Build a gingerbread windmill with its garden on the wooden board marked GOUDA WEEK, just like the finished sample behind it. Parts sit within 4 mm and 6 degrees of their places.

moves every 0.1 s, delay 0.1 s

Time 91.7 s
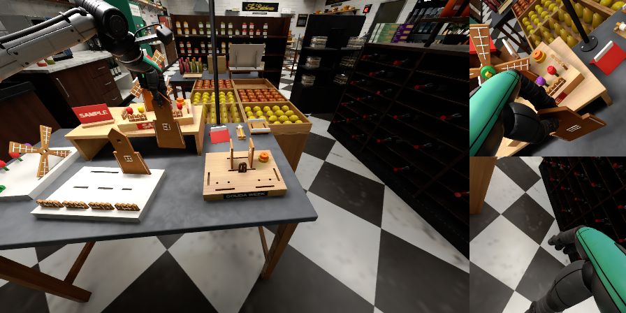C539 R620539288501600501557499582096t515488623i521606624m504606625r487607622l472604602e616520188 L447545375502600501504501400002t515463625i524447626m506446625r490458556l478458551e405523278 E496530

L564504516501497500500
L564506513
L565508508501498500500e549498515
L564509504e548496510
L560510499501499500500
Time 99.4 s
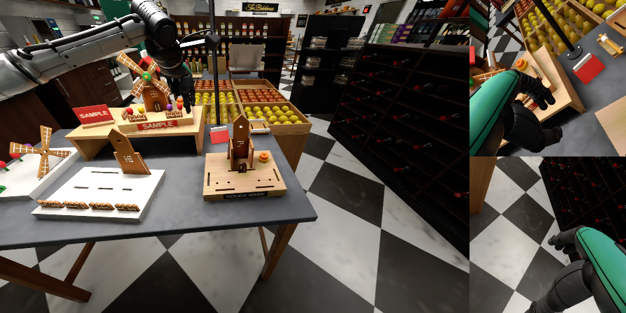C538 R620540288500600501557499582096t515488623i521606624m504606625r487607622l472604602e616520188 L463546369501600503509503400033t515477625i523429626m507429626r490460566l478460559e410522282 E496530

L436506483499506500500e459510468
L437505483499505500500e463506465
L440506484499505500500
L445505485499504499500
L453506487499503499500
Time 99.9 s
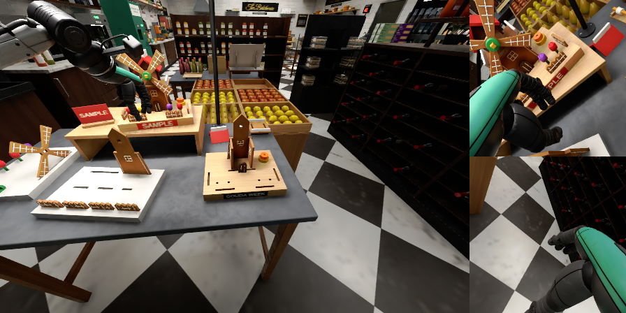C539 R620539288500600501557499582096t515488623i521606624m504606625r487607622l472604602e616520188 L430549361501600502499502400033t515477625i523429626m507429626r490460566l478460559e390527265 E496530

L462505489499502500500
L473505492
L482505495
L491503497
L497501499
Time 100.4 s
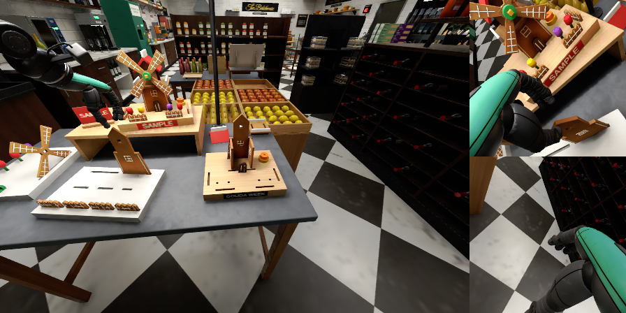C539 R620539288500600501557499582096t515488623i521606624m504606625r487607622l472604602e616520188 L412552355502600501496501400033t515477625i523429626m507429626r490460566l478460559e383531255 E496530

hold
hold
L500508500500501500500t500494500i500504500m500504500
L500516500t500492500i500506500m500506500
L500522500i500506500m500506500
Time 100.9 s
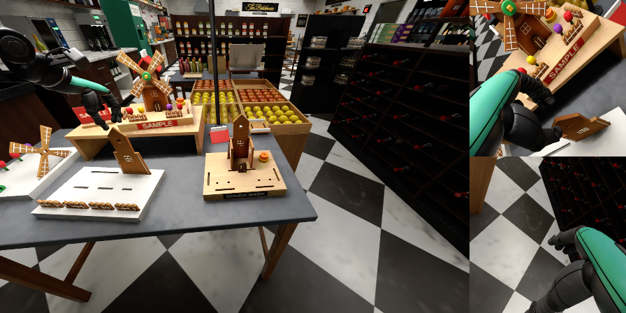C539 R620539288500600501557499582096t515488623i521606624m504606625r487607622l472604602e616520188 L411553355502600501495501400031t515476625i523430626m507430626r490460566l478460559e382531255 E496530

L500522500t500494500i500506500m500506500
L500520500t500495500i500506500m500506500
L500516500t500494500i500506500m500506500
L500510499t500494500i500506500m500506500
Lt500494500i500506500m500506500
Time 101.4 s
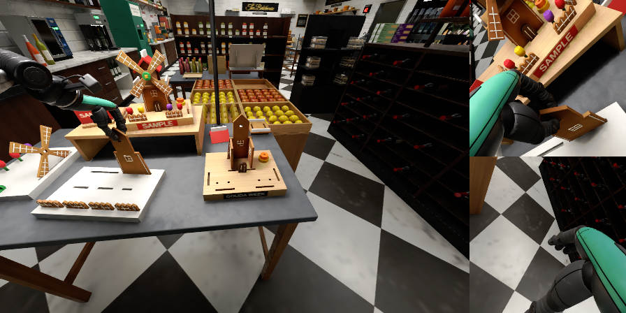C539 R620539288500600501557499582096t515488623i521606624m504606625r487607622l472604602e616520188 L411564355502600500495501400009t515464625i523441626m507441626r490460566l478460559e381535253 E496530

L500500500t500494499i500507499m500506499
Li500503499m499503499
Lt501489496i499504498m499504497r500500499l501500499
Lt502484494i498506497m499506496r500500497l501500497
Lt502483494i498508497m499508496
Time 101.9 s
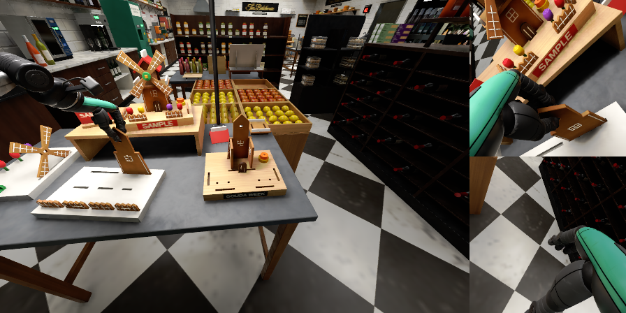C539 R620539288500600501557499582096t515488623i521606624m504606625r487607622l472604602e616520188 L411565355502600501495501400003t515462625i524444626m506444626r490460565l479460559e381535253 E496530

Lr500500497l500500497
Lr500500497
Lr500500497l500500498
Lr500500497l501499498
hold
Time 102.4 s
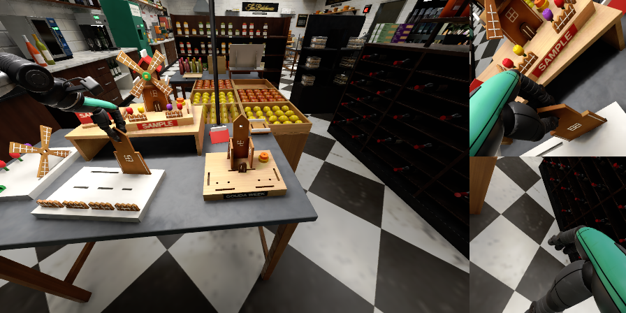C539 R620539288500600501557499582096t515488623i521606624m504606625r487607622l472604602e616520188 L411565355502600501495501400002t515461625i524444626m506444625r490460560l479460554e381535253 E496530

L500498500r500499497l500499498
L500489500
L500480500e502491504
L503477499t501484494r499499499l500499499e502490503
L508479498
L521480496
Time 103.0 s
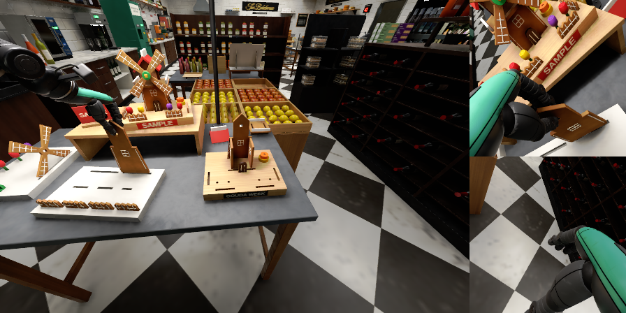C539 R620539288501600501557499582096t515488623i521606624m504606625r487607622l472604602e616520188 L412558355502600501495501400002t515461625i524444626m506444625r490459557l478459552e382532254 E496530

L535481494500499500500r500499499l500500499
L550481492500498500500
L559481490500498500500e512488517
L564483489500498500500e516487521
L565484489500497500500e521485525
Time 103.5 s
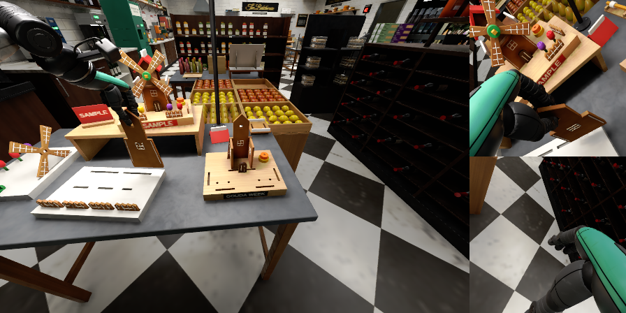C539 R620539288501600501557499582096t515488623i521606624m504606625r487607622l472604602e616520188 L432549352502600501497501400002t515461625i524444626m506444626r490458556l478458551e386528260 E496530

L565485490500496500500
L565486491500496500500
L566487492501497500500
L567488493501497500500e539483528
L566490498501497499500e545483527
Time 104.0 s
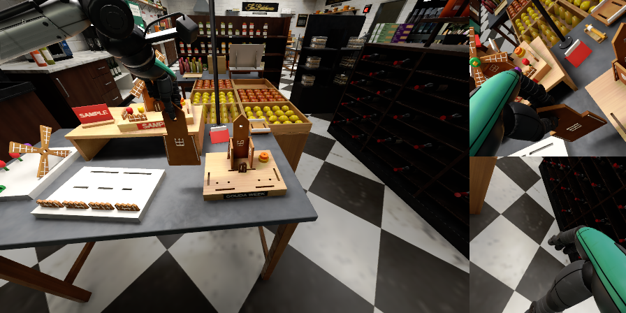C539 R620539288501600501557499582096t515488623i521606624m504606625r487607622l472604602e616520188 L466542347502600501503501400002t515461625i524444626m506444626r490458556l478458551e400521274 E496530

L565495504500497499500e551485526
L561500511500498500500e553490523
L555504515501499500500e551494519
L545507517501499500500e544498513
L534508516501499500500
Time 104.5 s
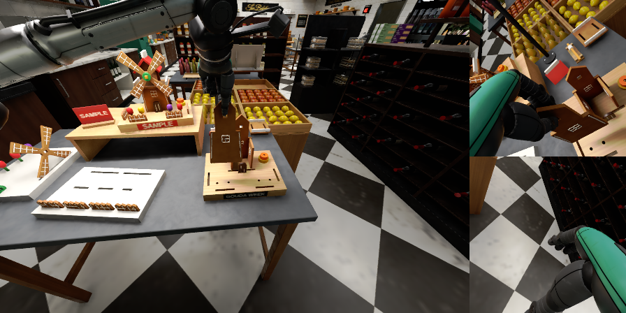C538 R620539288501600501557499582096t515488623i521606624m504606625r487607622l472604602e616520188 L499540350502600501508501400002t515461625i524444626m506444626r490458556l478458551e426515287 E496530

L522507512
L513507508
L505504504
hold
L499500500
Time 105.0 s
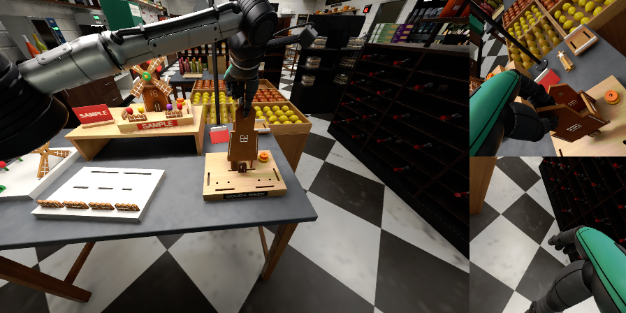C539 R620539288501600501557499582096t515488623i521606624m504606625r487607622l472604602e616520188 L510544355502600502509501400002t515461625i524444626m506444626r490458556l478458551e438516290 E496530

hold
L500500501
L499502504501500500500
L499504507502500500500
L499507506
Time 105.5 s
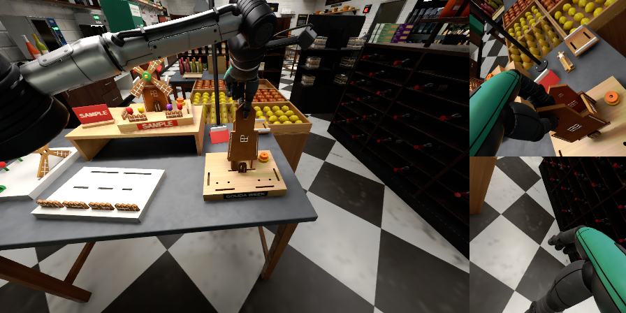C539 R620539288500600501557499582096t515488623i521606624m504606625r487607622l472604602e616520188 L510544356502600502509502400002t515461625i524444626m506444626r490458556l478458551e438516290 E496530

L500510502
L500512500
L500512500i498509497r500499500
L500512500
L500512499
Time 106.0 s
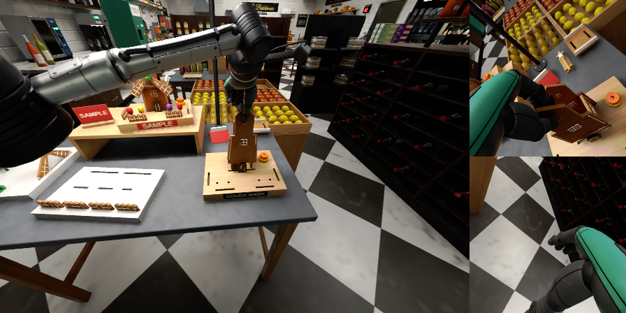C539 R620539288500600501557499582096t515488623i521606624m504606625r487607622l472604602e616520188 L510549358502600504509504400002t515461625i524444626m506444626r490458556l478458551e437519290 E496530

L500511499
L500511500
L501510500
L501508500
L500504499
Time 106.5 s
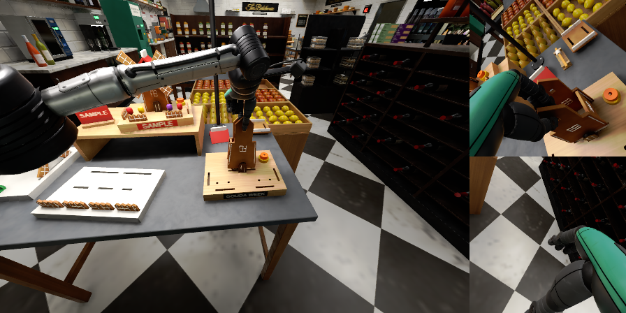C539 R620539288500600501557499582096t515488623i521606624m504606625r487607622l472604602e616520188 L510555358502600504509503400002t514461625i523444626m506444626r490457556l478458551e436522291 E496530

hold
L500500500
L500500500
hold
L499499499501499499500
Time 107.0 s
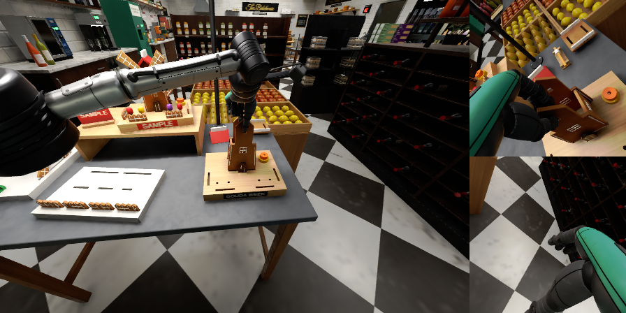C539 R620539288500600501557499582096t515488623i521606624m504606625r487607622l472604602e616520188 L510557358502600504509504400002t514461625i523445626m506444626r490457556l478458551e436522291 E496530

hold
L499501500501499499500
L499503500e497499499
L499504500e498497499
L500503500e500500500
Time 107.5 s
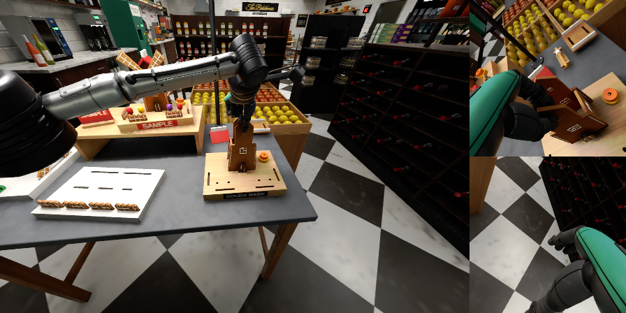C539 R620539288500600501557499582096t515488623i521606624m504606625r487607622l472604602e616520188 L510558358503600505510505401002t514461625i523445626m506444626r490457556l478458551e435522291 E496530

L501503500e500501500
L501504499e499502500
L500504499
L500504500
L500504500
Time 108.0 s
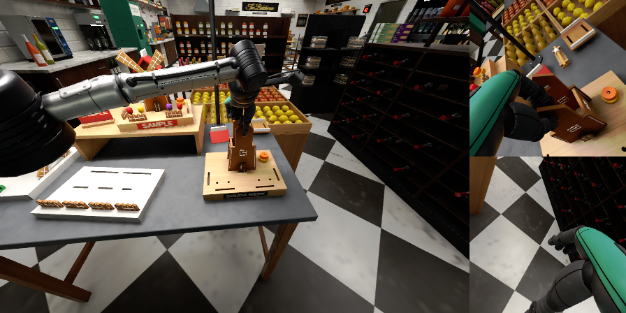C539 R620539288500600501557499582096t515488623i521606624m504606625r487607622l472604602e616520188 L510560357503600505510505401002t514461625i523445626m506444626r490457556l478458551e435523291 E496530

L500505500
L500505500
L500504500
hold
L500499500
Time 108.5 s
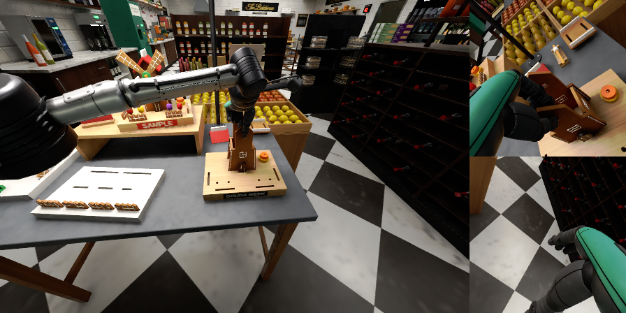C539 R620539288500600501557499582096t515488623i521606624m504606625r487607622l472604602e616520188 L510562358503600505510505401002t514461625i523445626m506444626r490457556l478458551e435524291 E496530

hold
L500500500
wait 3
Lt501486495m500507497
Lt501493498i499504499m500503499
Lt501500500i500499500m499500500
Lt500501500m500499500
Lt500501500i500498500m500498500
Lt500502500i500498500m500498500
Lt500503500i500497500m500497500
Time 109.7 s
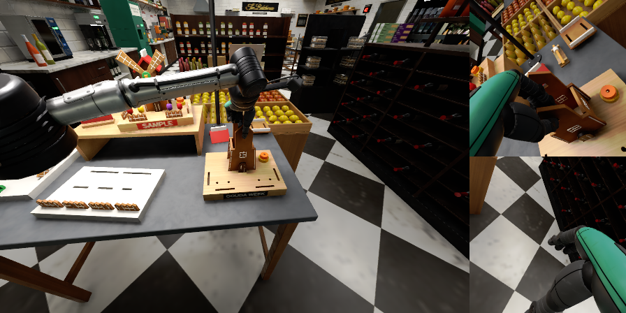C539 R620539288500600501557499582096t515488623i521606624m504606625r487607622l472604602e616520188 L510562358503600505510505401006t514464625i523443626m506443626r490457556l478458551e435524291 E496530

Lt500505500i500496500m500496500r500500503l500501501
Lt501503499r500501504l501502505
Lm501499499r500504505l500501504
Lr500502505l501502504
Li501500499r500499504l501501504
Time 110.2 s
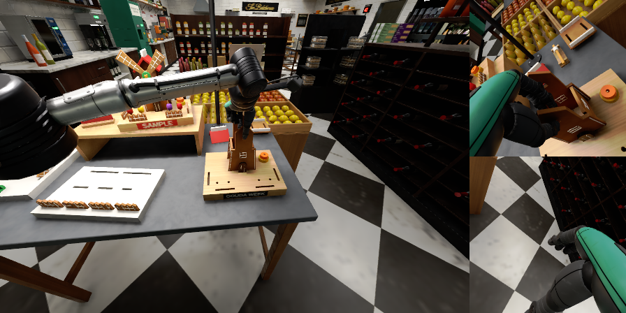C539 R620539288500600501557499582096t515488623i521606624m504606625r487607622l472604602e616520188 L510562358503600505510505401014t515468624i523438626m506438626r490459560l478460555e435524291 E496530

Lr500499503l501501504
Lr500500502l500500502
Ll500500501
Lr500501501
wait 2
L499489499t500504500i500496500m500495500
L499477499t500507500i500493500m500493500
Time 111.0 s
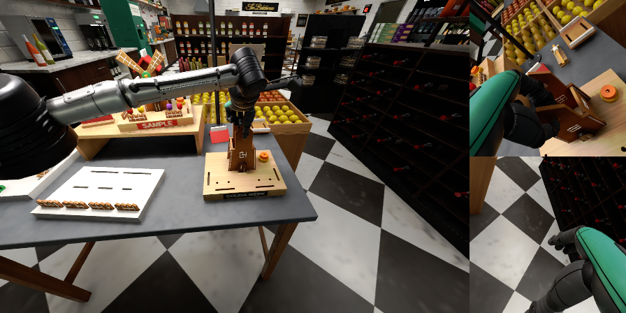C539 R620539288500600501557499582096t515488623i521606624m504606625r487607622l472604602e616520188 L510562358503600505510505401014t515468624i524438625m507439625r490460566l479461559e435524291 E496530

L498470500
L495470500
L483476498
L470484497499501500500
L454494495e460498489
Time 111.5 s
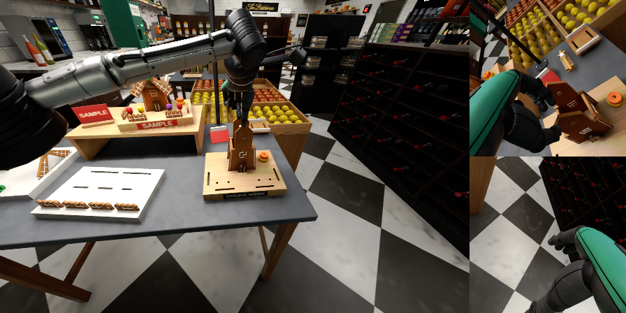C539 R620539288500600501557499582096t515488623i521606624m504606625r487607622l472604602e615520188 L507549357503600505510505401028t515474624i524431625m507432625r490460566l479461559e433519290 E496530

L443502493499501500500
L437508491499502500500
L436513489
L436515488499502500500e449513470
L436518486499502500500e451512464
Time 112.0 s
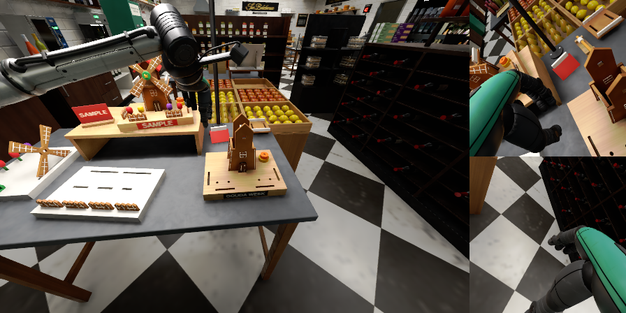C539 R620539288500600501557499582096t515488623i521606624m504606625r487607622l472604602e616520188 L478550353503600505508504400028t515475624i524431625m507432625r490460566l479461559e408523281 E496530

L437518484499502500500
L437519483498502501500
L438520483498502501500
L439521482499503500500
L439521481499503500500
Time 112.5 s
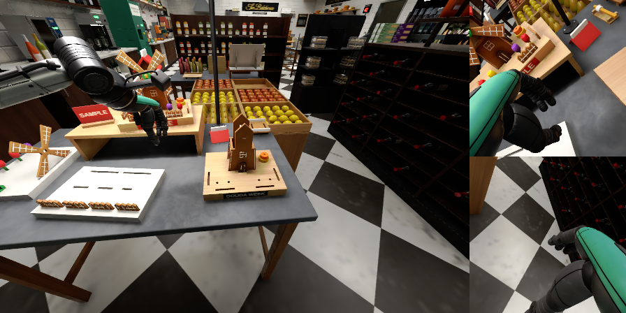C539 R620539288500600501557499582096t515488623i521606624m504606625r487607622l472604602e616520188 L448559346503600503504503400028t515475624i524431625m507432625r490460566l479461559e386530260 E496530

L439520481
L439520481499502500500
L439521481499502501500
L439522481499502501500
L440523482499502500500
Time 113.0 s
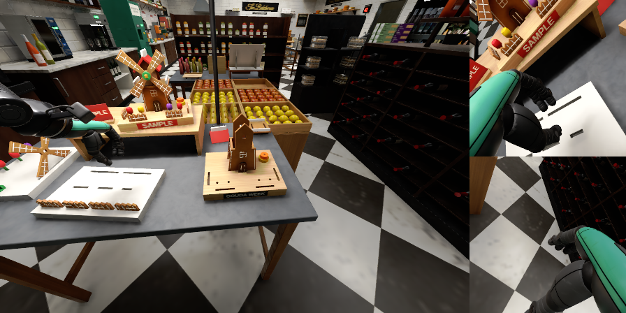C539 R620539288500600501557499582096t515488623i521606624m504606625r487607622l472604602e616520188 L413571335502600502500502400028t515475624i524431625m507432625r490460566l479461559e375536234 E496530

L440523482499502500500
L441524481
L444523482500501500500
L448522483500501501500
L456520485
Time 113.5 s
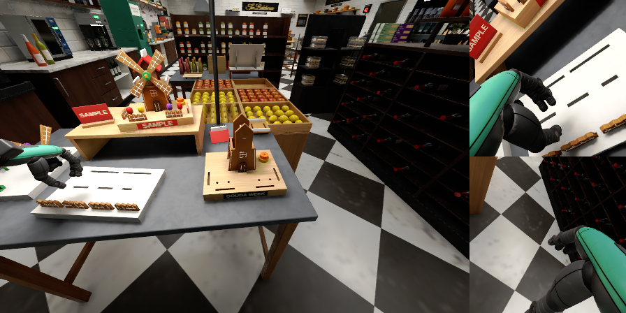C539 R620539288500600501557499582096t515488623i521606624m504606625r487607622l472604602e616520188 L382584326502600501496501400028t515475624i524431625m507432625r490460566l479461559e373536217 E496530

L465518488
L475514492
Re500500499 L483509495e500504498
L492505497
L498501499500500500500
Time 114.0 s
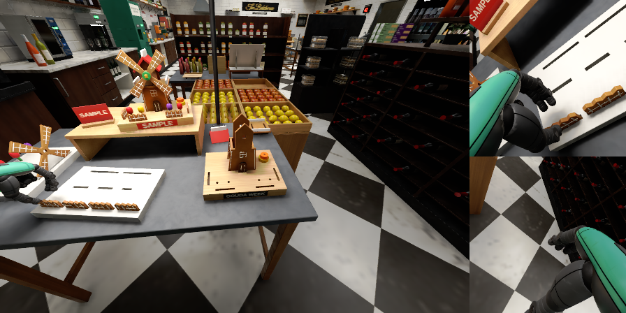C539 R620539288500600501557499582096t515488623i521606624m504606625r487607622l472604602e616520188 L365592320501600501496501400028t515475624i524431625m507432625r490460566l479461559e374537213 E496530

hold
L500500500
L500501500t500498500i500502500m500502500
L501508500498500500500t500496500i500504500m500504500
L502515499497501499500m500504500
L501518499t500497500i500504500m500504500
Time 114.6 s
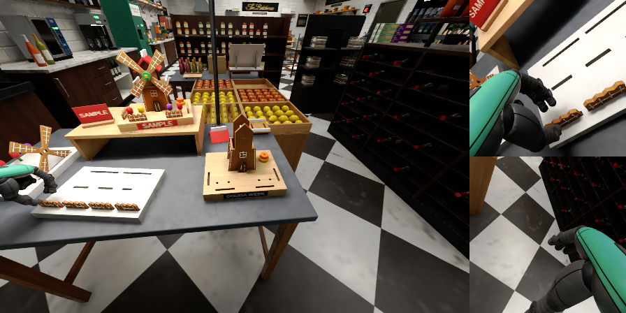C539 R620539288501600501557499582096t515488623i521606624m504606625r487607622l472604602e616520188 L365594320501600500496500400024t515473624i524433625m507434625r490460566l479461559e374537214 E496530

L500515500t500497500i500504500m500504500
L500509500t500497500i500504500m500504500
Lt500497500i500504500m500504500
Lt500497500i500504500m500504500
Lt500497500i500504500m500505500
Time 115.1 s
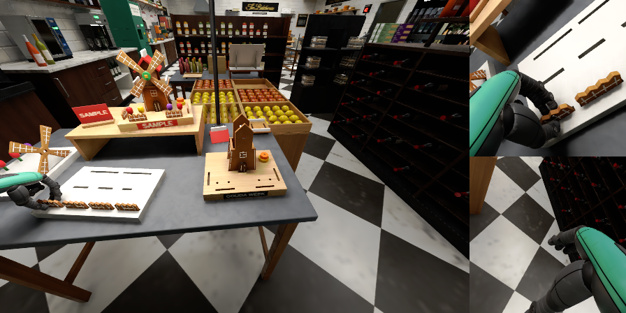C539 R620539288501600501557499582096t515488623i521606624m504606625r487607622l472604602e616520188 L365600320502600498495498400013t515468624i524440625m507440625r490460566l479461559e374538215 E496530

Lt500497500i500505500m500505500
Lt500497500i500505500m500505500
Lt500496500i499505500m500503500
Lt500499500i499501500m500501500
Lt500495498i499502499m499502498r500500499
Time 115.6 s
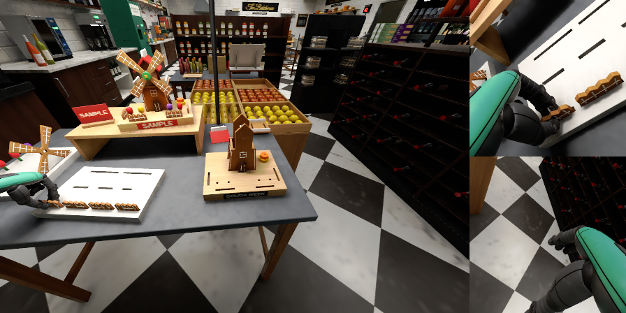C539 R620539288501600501557499582096t515488623i521606624m504606625r487607622l472604602e616520188 L365600320502600499495499400005t515465624i524445626m507446626r490460566l479461559e374538215 E496530

Lt501490497i499504498m499505497r500500497l501499498
Lt501489496i499505498
Lr500500497l501500497
Lt501489497i499505498m500506498r500500497l500500498
Lt501490497r500500497l500500498
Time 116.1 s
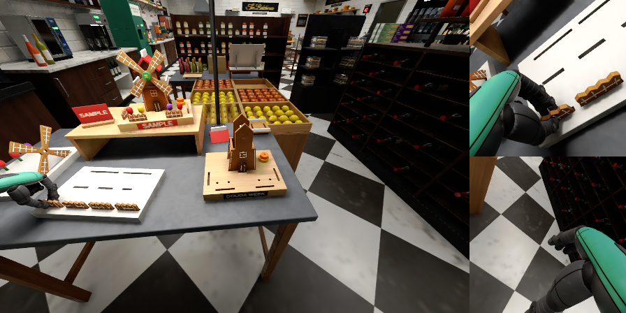C539 R620539288501600501557499582096t515488623i521606624m504606625r487607622l472604602e616520188 L365600320502600498495499400003t515464624i524446625m506446625r490460563l479460557e374538215 E496530

L500498500r500500497l500500498
L500490500
L500479500m499506497r500499497l500499498
L502467500
L506460502500501500500
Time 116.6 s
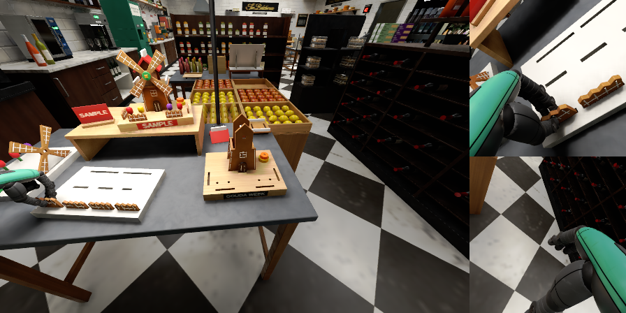C539 R620539288501600501557499582096t515488623i521606624m504606625r487607622l472604602e616520188 L365596320502600499495499400003t515464624i524446625m507446626r490460559l479460554e374537214 E496530

L515462504500504500500r499499499l500499498
L525469507500508500500
L538479510500513500500
L550486513500517500500r500499499
L558492514501521500500
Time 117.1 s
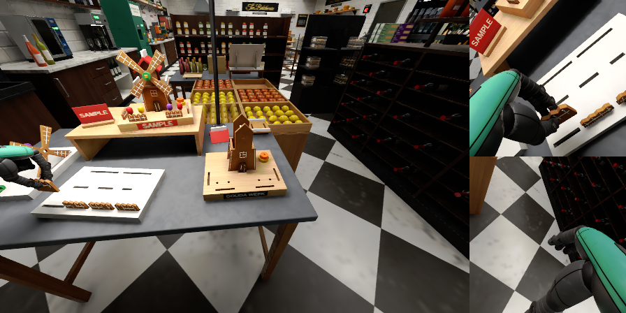C539 R620539288501600501557499582096t515488623i521606624m504606625r487607622l472604602e616520188 L375579322501600499484499401003t515464624i524446625m506447625r490459557l478459551e374536216 E496530

L561495515501523499500
L563497515501525499500
L563497515501526499500
L562499514501527499500e505498536
L562500514501527499500
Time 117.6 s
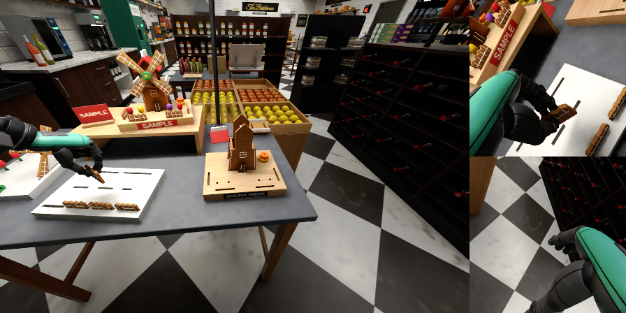C539 R620539288501600501557499582096t515488623i521606624m504606625r487607622l472604602e616520188 L407577330501600500445500417003t515464624i524446625m506447625r490458556l478459551e374537230 E496530

L562500515501526499500
L562504514501526498500
L562506514501525498500
L562509514501524498500e524503546
L561511514501522499500
